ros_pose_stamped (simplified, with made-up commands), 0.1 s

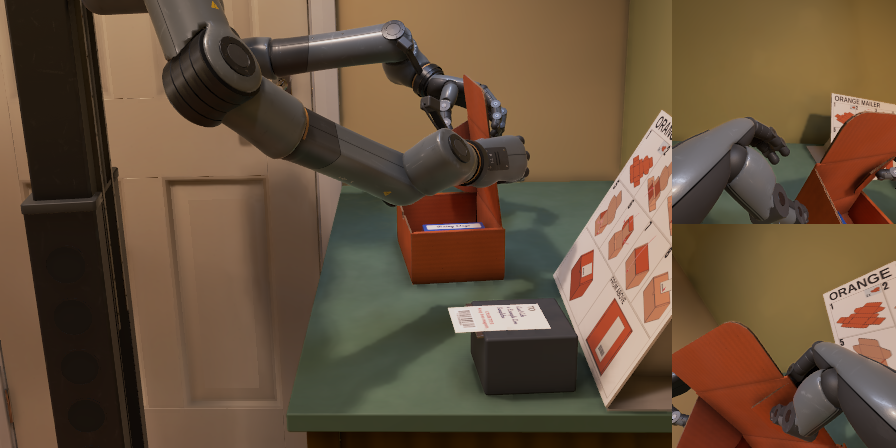R 555 -74 183, 6 91 -40, 99 -2 11, 2, tips 16 30 122, 24 49 123, 6 49 123, -13 50 121. L 562 118 194, 1 -77 -63, -99 6 -9, 62, tips 17 -5 124, 27 -83 125, 6 -83 125, -16 -84 121. Base. Camera 243 -1475 544, 4 95 -31, 100 -6 -4
right_pose: {position: {x: 0.5549, y: -0.0742, z: 0.1834}, orientation: {x: -0.576, y: -0.608, z: -0.420, w: 0.350}}
right_gripper: {position: 0.0023}
right_thumb: {thumb_x: 0.0164, thumb_y: 0.0303, thumb_z: 0.1225}
right_index: {index_x: 0.0237, index_y: 0.0490, index_z: 0.1231}
right_middle: {middle_x: 0.0056, middle_y: 0.0492, middle_z: 0.1227}
right_ring: {ring_x: -0.0129, ring_y: 0.0503, ring_z: 0.1209}
left_pose: {position: {x: 0.5624, y: 0.1182, z: 0.1941}, orientation: {x: 0.607, y: -0.670, z: 0.322, w: 0.281}}
left_gripper: {position: 0.0616}
left_thumb: {thumb_x: 0.0168, thumb_y: -0.0053, thumb_z: 0.1238}
left_index: {index_x: 0.0269, index_y: -0.0834, index_z: 0.1248}
left_middle: {middle_x: 0.0056, middle_y: -0.0834, middle_z: 0.1246}
left_ring: {ring_x: -0.0159, ring_y: -0.0839, ring_z: 0.1208}
base: {forward: 0.0000, left: 0.0000, turn_left: 0.000}

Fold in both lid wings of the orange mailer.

right_pose: {position: {x: 0.5538, y: -0.0730, z: 0.1756}, orientation: {x: -0.577, y: -0.608, z: -0.420, w: 0.348}}
right_gripper: {position: 0.0000}
right_thumb: {thumb_x: 0.0175, thumb_y: 0.0530, thumb_z: 0.1147}
right_index: {index_x: 0.0227, index_y: 0.0400, index_z: 0.1190}
right_middle: {middle_x: 0.0056, middle_y: 0.0354, middle_z: 0.1131}
right_ring: {ring_x: -0.0129, ring_y: 0.0471, ring_z: 0.1191}
left_pose: {position: {x: 0.5947, y: 0.1148, z: 0.2391}, orientation: {x: 0.636, y: -0.699, z: 0.232, w: 0.231}}
left_gripper: {position: 0.0586}
left_thumb: {thumb_x: 0.0169, thumb_y: -0.0088, thumb_z: 0.1238}
left_index: {index_x: 0.0273, index_y: -0.0839, index_z: 0.1248}
left_middle: {middle_x: 0.0056, middle_y: -0.0836, middle_z: 0.1247}
left_ring: {ring_x: -0.0158, ring_y: -0.0840, ring_z: 0.1208}
